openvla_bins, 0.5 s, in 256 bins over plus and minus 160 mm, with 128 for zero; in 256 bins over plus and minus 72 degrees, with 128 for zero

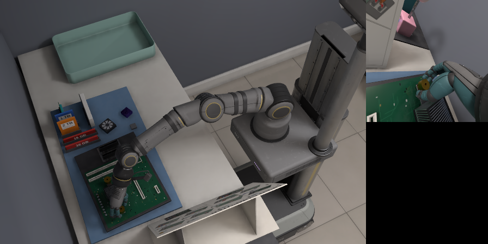R -212 301 1434, 2 58 82, -45 74 -51, 30, tips 13 18 104, 20 60 106, 6 61 105. Base. Camera 1398, -2 -58 -81

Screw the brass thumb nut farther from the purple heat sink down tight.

128 128 128 128 128 128 6 130 147 123 127 116 125 127 118 125 128 128 128
